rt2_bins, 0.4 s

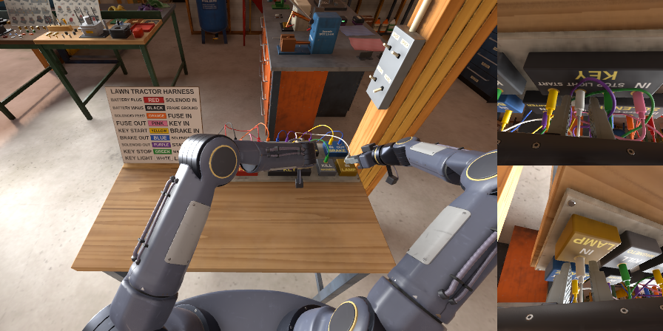R 627 -400 68, 56 32 -76, -49 87 1, 22. L 627 -179 70, 63 -9 -77, 14 99 0, 22. Base. Head 0 49. Camera 53 -3 692, 66 0 -75, 0 -100 0

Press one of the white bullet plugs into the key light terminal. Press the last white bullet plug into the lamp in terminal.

0 97 113 171 128 128 128 203 93 132 171 128 128 128 203 128 128 128 128 128
